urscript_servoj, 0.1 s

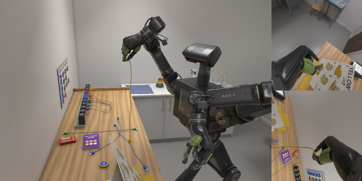R joints 153 26 -97 89 97 -97 27, 418 -130 590, 25 -47 -85, 93 37 8, 2, tips 16 35 124, 16 58 126, 7 45 63, -10 43 56, -22 42 51. L joints -6 130 21 133 98 -87 -160, 371 370 329, 69 10 -71, 56 -70 44, 8, tips 14 -31 125, 16 -63 126, 7 -43 74, -10 -40 66, -22 -40 59. Torso joints 439. Base. Camera 756 777 781, -38 -86 -35, -92 39 3
servoj([2.6718, 0.4553, -1.6935, 1.5567, 1.6988, -1.6855, 0.4657]) # right
rq_move(250) # right
set_thumb([0.016, 0.035, 0.124]) # right
set_index([0.016, 0.058, 0.126]) # right
set_middle([0.007, 0.045, 0.063]) # right
set_ring([-0.010, 0.043, 0.056]) # right
set_little([-0.022, 0.042, 0.051]) # right
servoj([-0.1002, 2.2665, 0.3652, 2.3175, 1.7041, -1.5245, -2.7847]) # left
rq_move(235) # left
set_thumb([0.014, -0.031, 0.125]) # left
set_index([0.016, -0.063, 0.126]) # left
set_middle([0.007, -0.043, 0.074]) # left
set_ring([-0.010, -0.040, 0.066]) # left
set_little([-0.022, -0.040, 0.059]) # left
set_torso([0.439])
set_base([0.000, 0.000, 0.0000])

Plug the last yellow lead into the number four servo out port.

servoj([2.6728, 0.4625, -1.6932, 1.5614, 1.6990, -1.6855, 0.4649]) # right
rq_move(254) # right
set_thumb([0.017, 0.048, 0.120]) # right
set_index([0.018, 0.044, 0.121]) # right
set_middle([0.007, 0.044, 0.063]) # right
set_little([-0.021, 0.041, 0.051]) # right
servoj([-0.1019, 2.2724, 0.3709, 2.3194, 1.7092, -1.5245, -2.7799]) # left
rq_move(234) # left
set_thumb([0.015, -0.031, 0.125]) # left
set_index([0.016, -0.063, 0.125]) # left
set_middle([0.007, -0.044, 0.073]) # left
set_ring([-0.010, -0.041, 0.066]) # left
set_little([-0.021, -0.040, 0.059]) # left
set_base([-0.001, -0.004, 0.0000])
